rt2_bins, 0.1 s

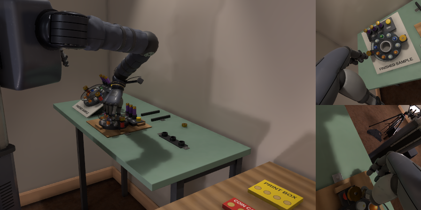R 427 -95 70, 0 0 -100, -97 -26 0, 13, tips 14 31 123, 15 73 125, 7 43 74, -10 40 66, -21 39 60. L 460 316 273, 1 0 -100, -99 17 -1, 96, tips 15 12 123, 21 -106 124, 4 -106 125, -13 -107 122, -28 -104 102. Base. Camera -576 -920 526, 82 49 -29, 52 -85 1

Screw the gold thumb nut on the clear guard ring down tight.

0 136 125 128 128 128 128 192 128 126 128 128 128 128 128 128 128 128 128 128 128 128 128 128 128 128 128 128 128 0 128 128 128 128 128 128 128 128 128 128 128 128 128 128 128 128 128 128
